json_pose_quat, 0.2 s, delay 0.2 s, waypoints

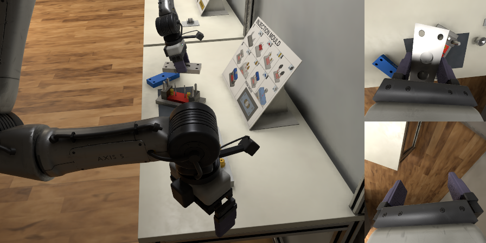R 308 -429 275, 9 4 -100, 71 -70 3, 94. L 183 344 148, 29 -2 -96, -7 -100 0, 56. Base. Camera 327 -777 738, -11 78 -61, 99 11 -4
{"right": {"position": [0.308, -0.429, 0.275], "rotation": [0.002, -0.921, -0.386, -0.047], "gripper": 0.094}, "left": {"position": [0.183, 0.344, 0.148], "rotation": [0.004, 0.988, -0.035, 0.148], "gripper": 0.056}, "base": [0.000, 0.000, 0.000]}

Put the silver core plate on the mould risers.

{"left": {"position": [0.178, 0.312, 0.149], "rotation": [0.017, 0.983, -0.109, 0.150], "gripper": 0.046}}
